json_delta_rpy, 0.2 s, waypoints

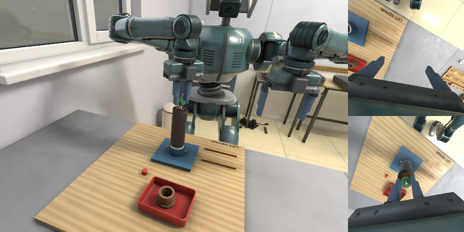R 476 -160 226, 0 0 -100, -54 84 0, 25. L 510 132 230, 0 0 -100, 0 100 0, 110. Base. Camera 1045 -143 456, -89 -6 -45, -10 99 7

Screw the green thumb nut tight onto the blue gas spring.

{"right": {"position": {"x": 0.0, "y": 0.0, "z": -6.2}, "grip": 0.01}, "left": {"position": {"x": -0.1, "y": 0.0, "z": 0.0}}, "base": {"forward": -0.2, "left": -0.1, "turn_left": 0.0}}
